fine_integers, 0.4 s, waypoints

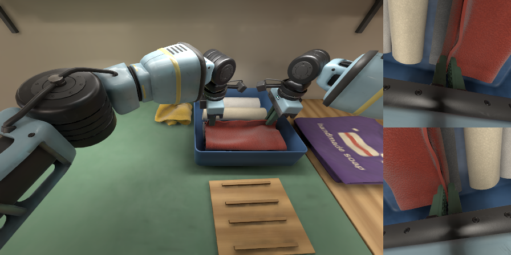R 614 -284 64, 11 5 -99, 99 -1 11, 6. L 613 -75 61, 11 -5 -99, -99 0 -11, 6. Base. Head 0 45. Camera 224 0 418, 71 0 -71, 0 -100 0
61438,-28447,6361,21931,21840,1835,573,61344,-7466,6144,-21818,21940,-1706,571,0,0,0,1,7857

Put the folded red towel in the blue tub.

62235,-28406,5526,21941,21876,1795,411,62099,-7430,5312,-21868,21985,-1614,578,-2,12,0,1,7835
